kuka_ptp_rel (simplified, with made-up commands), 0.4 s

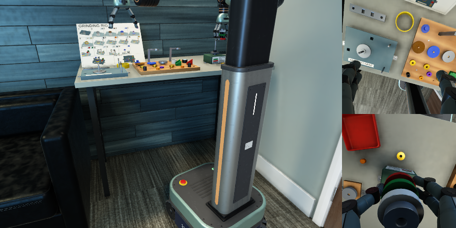R joints 1 29 103 -150 102 96, 422 -374 1018, 0 0 -100, -1 100 0, 45, tips 0 -31 145, 12 31 147, -12 31 147. L joints 31 0 84 0 -115 90, 563 239 1105, 0 0 -100, 0 -100 0, 126, tips 0 75 145, 12 -74 147, -12 -74 147. Torso joints 941. Base. Camera -677 709 1124, 78 -49 -39, -53 -85 -1

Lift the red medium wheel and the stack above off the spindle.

R: PTP_REL {A1 -6.93, A2 -0.71, A3 1.29, A4 -1.44, A5 -5.65, A6 0.35}
R: GRIP(30.1)
L: PTP_REL {A1 0.07, A2 -0.01, A3 -0.17, A4 -0.01, A5 0.07, A6 0.00}
